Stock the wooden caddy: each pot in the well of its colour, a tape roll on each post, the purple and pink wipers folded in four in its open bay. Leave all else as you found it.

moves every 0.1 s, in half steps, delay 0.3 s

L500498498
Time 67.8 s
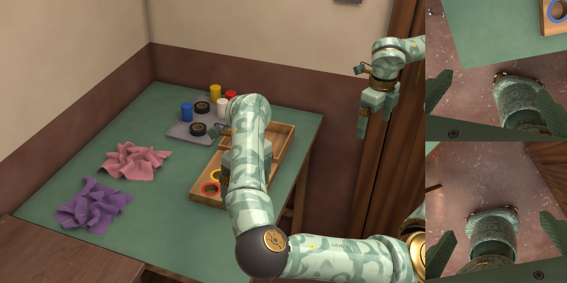C536 R609688520500600499574501567110e676641547 L519686452500600500574499568110e522653384

hold
R502498498 B502501501
R502498498 L502500500 B503501502
B505502504
B506502505
B508503506
B510503506
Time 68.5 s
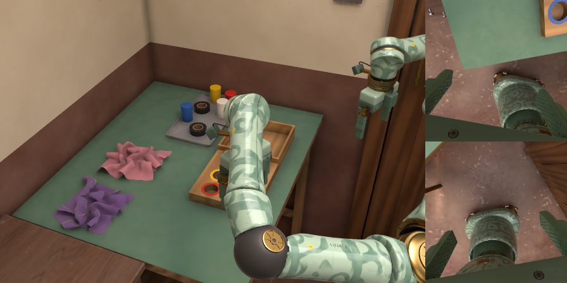C536 R608688520500600499574501567110e675641547 L518686452500600500573499568110e522653384

B512504507
B513505509
B514505510
B515505511
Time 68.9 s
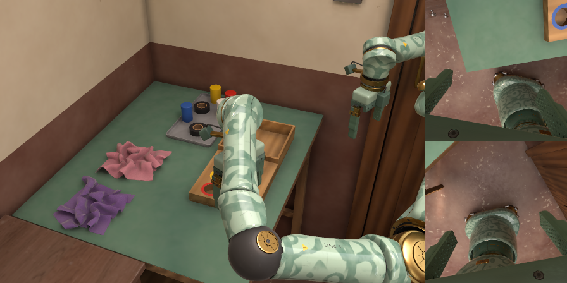C536 R603688521500600499573501568110e670641549 L514686451500600501572499569110e519653383

B516506512
B518507512
B519507513
B520507514
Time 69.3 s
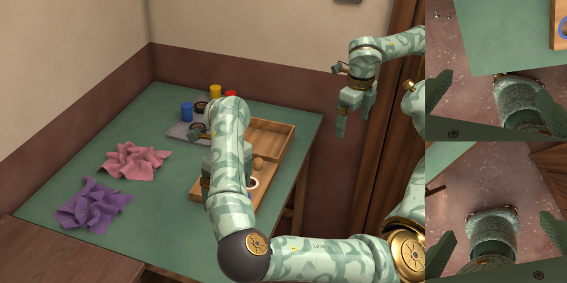C536 R594688522500600499571501570110e661641552 L507686450500600500570499571110e515653382

B521508515
B521508515
B522508516
B523508516
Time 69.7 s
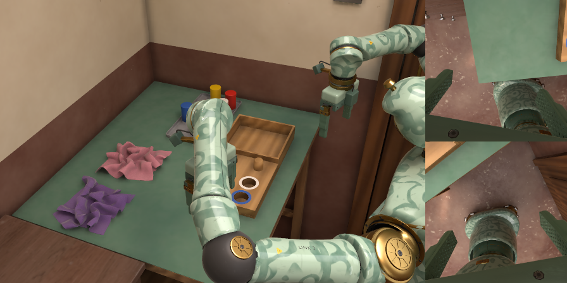C536 R582688523500600499568501573110e648641555 L498686448500600500567499574110e509653380

B523509516
B524509517
B524509517
B524509517
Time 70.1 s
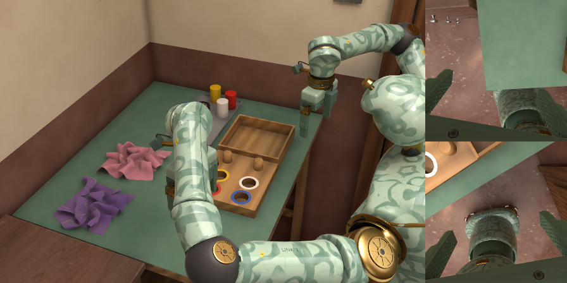C536 R569688524500600499565501576110e633641559 L488686445500600500564499577110e502653378

B524509516
B524509516
B523509517
B523508517
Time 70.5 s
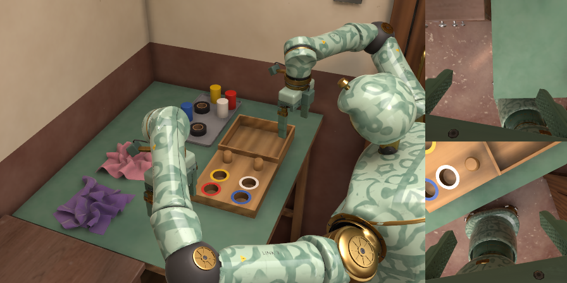C536 R554688524500600499561501579110e616641562 L477686441500600500560499580110e494653375

B523508516
B523508515
B522508515
B521508515
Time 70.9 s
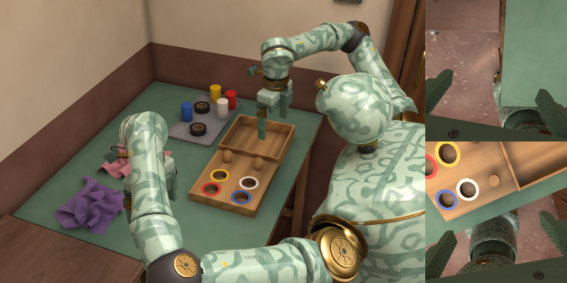C536 R539688523500600499557501582110e600641565 L467686437500600501556499583110e487653371

B519508514
B519507513
B518506513
B517506512
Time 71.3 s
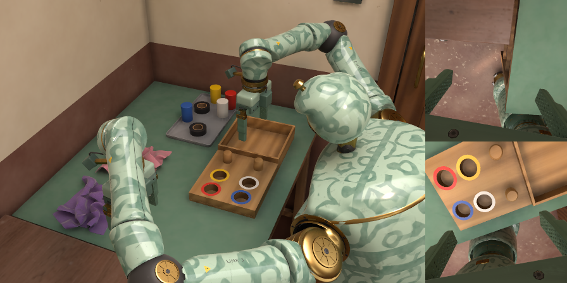C536 R526688522500600499554501584110e585641566 L458686433500600501553499585110e480653368

B515506511
B514505510
B513504509
B512504508
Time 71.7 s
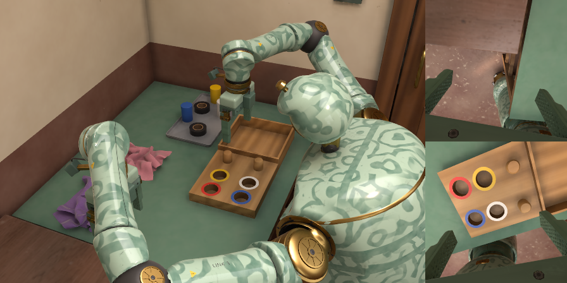C536 R515688521500600499550501586110e572641567 L450686429500600501550499587110e475653365

B510504507
B508503506
B507502505
B505502504
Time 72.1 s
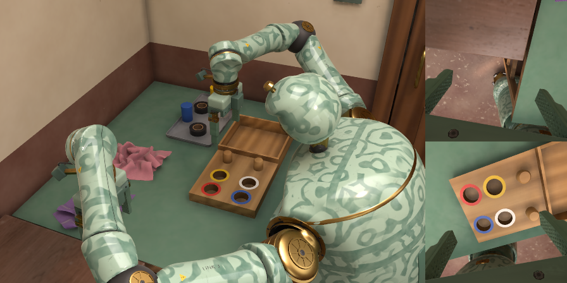C536 R508688520500600499548501588110e563641567 L445686426500600500547499588110e471653363

B503502502
hold
hold
hold
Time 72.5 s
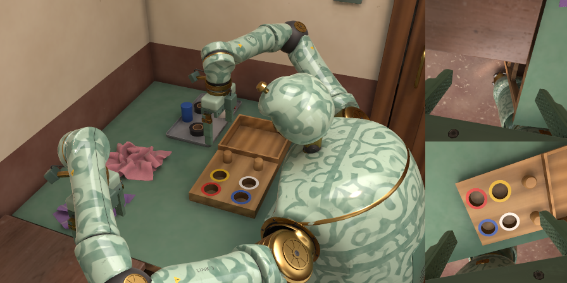C536 R504688519500600499547501588110e557641567 L442686424500600501546499589110e469653361

hold
hold
hold
R502500498
R502500492496502499500
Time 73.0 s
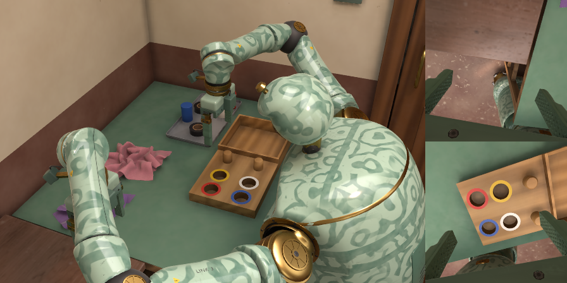C536 R504688519500600499547501588110e557641567 L442686424500600501546499589110e469653361

R503502486492504498500e502502502
R504504480488508498500e502502502
R505504475484510497500e502502502
R507504467479514494500e501506504
R509504459475516493500e499508504
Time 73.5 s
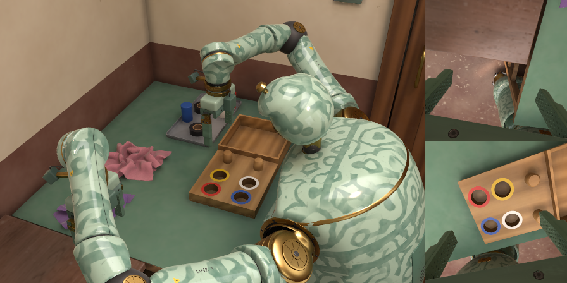C536 R504689517500600496549504587110e557642567 L442686424500600501546499589110e469653361

R508502451469520490500e499508504
R509496445466524487500e503508507
R509490438462530484500e502512509
R508484434459534481500e500514508
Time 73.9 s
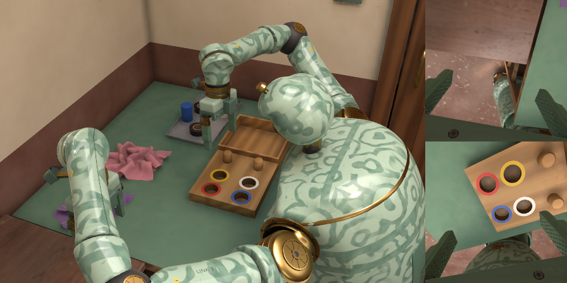C536 R505690510504598480558514580110e557643568 L442686424500600500546499589110e469653361

R505478429454540476500e504512509
R501468427451544469500e504512509
R495456427448550465500e500516508
R485446434445554458500e504518511
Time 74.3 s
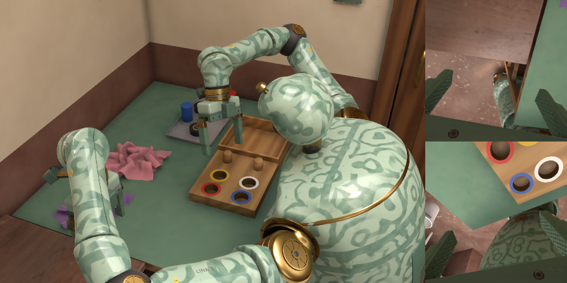C536 R506688497508588453576525560110e557645569 L442686424500600501546499589110e469653361

R476436440441558449500e502516509
R464432449440560443500e502520511
R449428463440562434500e504518511
R437428477437564428500e502518509
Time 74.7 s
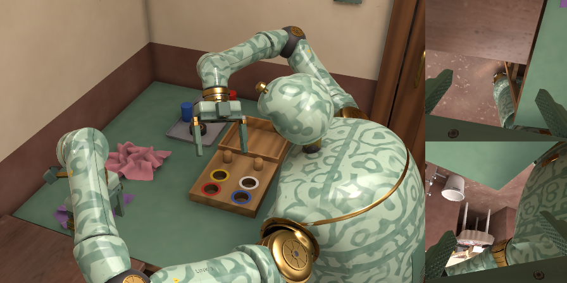C536 R504678482505563422597515519110e557647570 L442686424500600501546499589110e469653361

R423432496435568419500e506522511
R411444516436568413500e506522511
R403460535434566406500e506522511 Le500500500
R400482551433566402500
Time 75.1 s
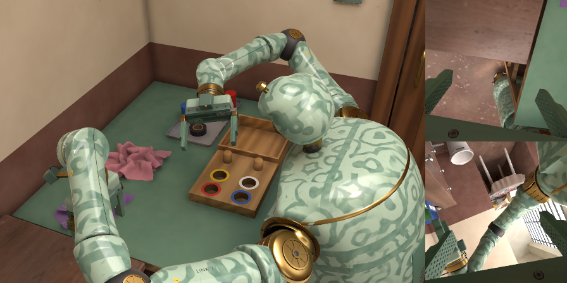C536 R493664476487526404592467478110e558650572 L442686424500600501546499589110e469653361

R395506570431566398500
R398530587431568398500
R405554601433570398500
R419572616435572401500
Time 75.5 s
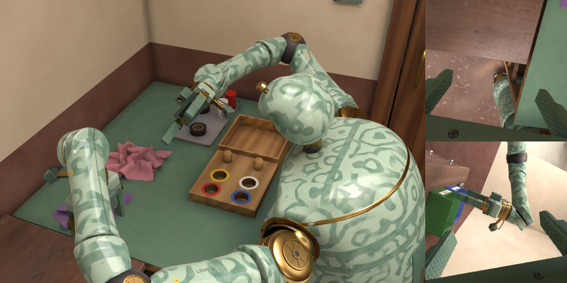C536 R475658482455504411544414474110e558653573 L442686424500600501546499589110e469653361

R431588633440578404500e511504506
R453594647446582407500e511498504
R476594654452584414500e515494505
R503584654461584422500e515492505
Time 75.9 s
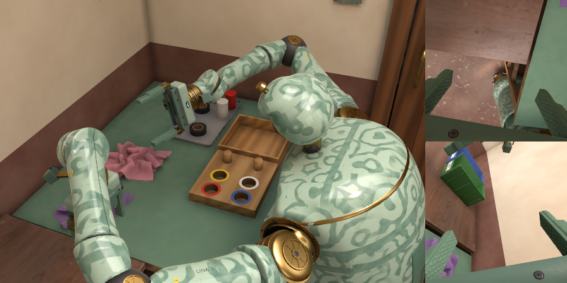C536 R456668503422511439472406518110e560656575 L442686424500600501546499589110e469653361

R526574648468580430500e516486501 Le500498502
R545560638473576435500e513480497
R560546623476572440500e517478497
R572534605477566444500e515480497
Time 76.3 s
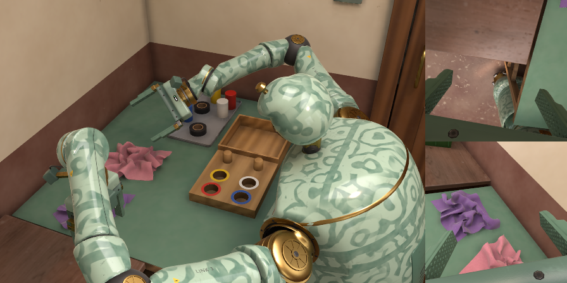C536 R452690537417552483455453576110e564655576 L442686424500600501546499589110e469653361

R582524587480560449500e511482496
R585516571482554451500e513482497
R584510558483548456500e511482496
R580500545484542460500e511484496
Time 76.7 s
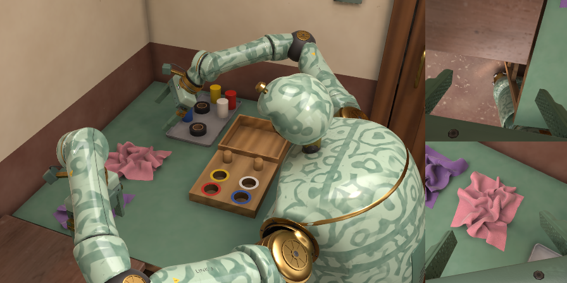C536 R463698558438578504480480596110e566652576 L442686424500600501546499589110e469653361

R576496536485536464500e509490498
R570490529487532467500e507490497
R563486523490528471500e507490497
R556486516491522476500e507490497
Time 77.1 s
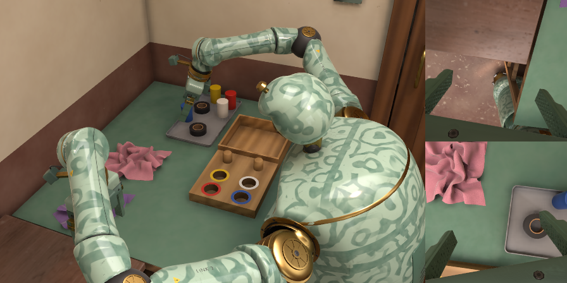C536 R482701571470595508514496599110e570649576 L442686424500600501546499589110e469653361

R546486514492518478500e505492497
R538486512493514482500e505492497
R533488509495510487500e504496499
R525490507496508489500e504496499
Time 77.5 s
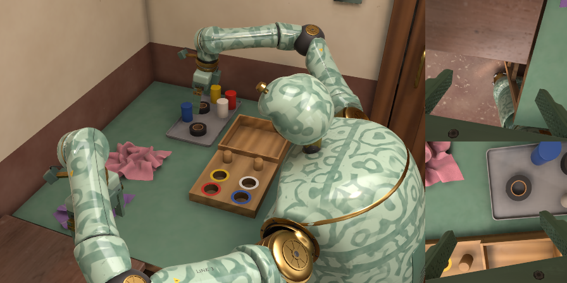C536 R494698575490599504531500595110e572647575 L442686424500600501546499589110e469653361

R518492504497506493500e500494498
R508494500e502496498
R504496501500500498500e498500500
R502498500500500498500
